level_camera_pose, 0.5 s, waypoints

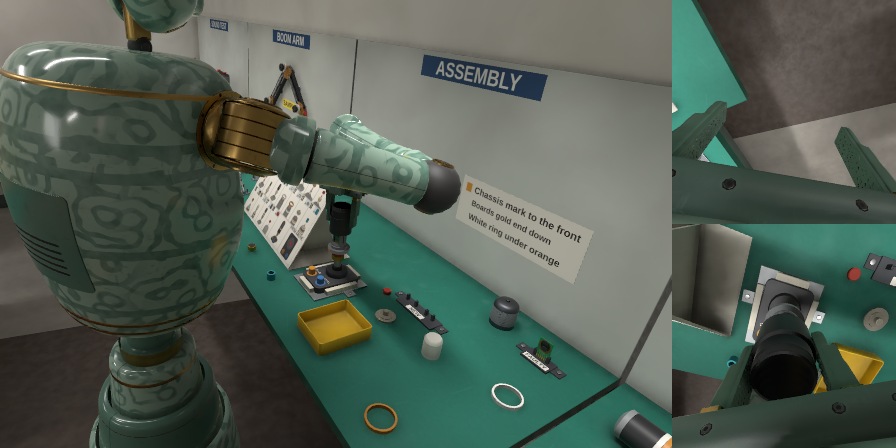R 47 442 941, 0 100 0, 86 0 -50, 54. L -489 443 1256, -1 100 0, -99 -1 10, 110. Base. Camera 623, 3 44 90, 100 -8 0
R512610485500600500586500450054 L378611564499600500401499510110 B500500500

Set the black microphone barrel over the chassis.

R512614485500600500586500450043
